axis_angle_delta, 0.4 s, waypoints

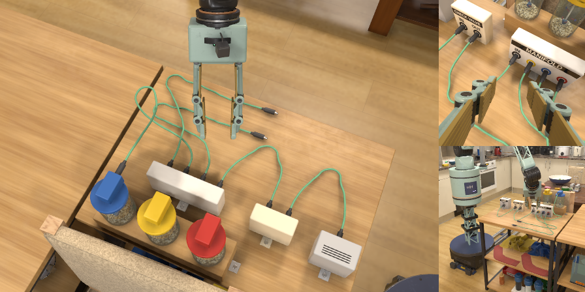R 786 229 874, -45 39 -80, 63 77 2, 56. Base. Camera 381 518 1795, 36 -25 -90, -63 -78 -3

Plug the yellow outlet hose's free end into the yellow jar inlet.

position: -0.4 -3.4 -1.4; rotation: -0.03 0.03 1.00 26.3
base: 0.0 0.0 0.0
